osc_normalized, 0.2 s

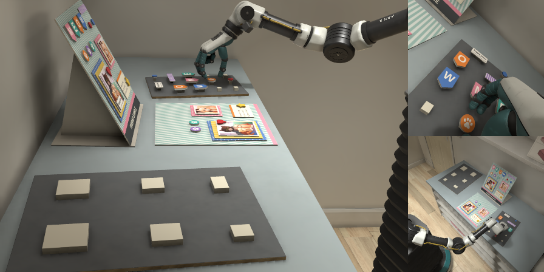R 555 -593 45, 0 0 -100, 100 -6 0, 37, tips 15 21 124, 24 72 126, 6 74 125, -10 40 66, -21 39 59. Base. Camera 1007 960 506, -25 -89 -39, -97 25 4

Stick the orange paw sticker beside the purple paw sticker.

[0.002, 0.001, -0.072, 0.000, 0.000, 0.000, 0.31, 0.000, 0.007, 0.000, 0.000, 0.004, 0.000, 0.000, -0.007, 0.000, -0.006, 0.001, 0.005, -0.001, 0.001, 0.009, 0.000, 0.000, 0.000]
